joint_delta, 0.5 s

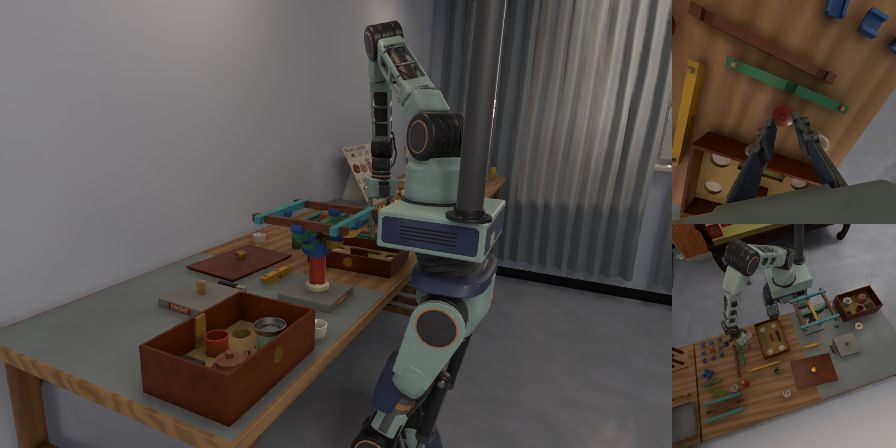R joints 39 46 -18 111 28 28 -26, 299 -364 856, 0 0 -100, -78 -63 0, 30. Torso joints 429. Base. Camera -245 1054 1273, 43 -87 -25, -89 -45 3

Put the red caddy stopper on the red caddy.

R514530519492511473491500 B500500500
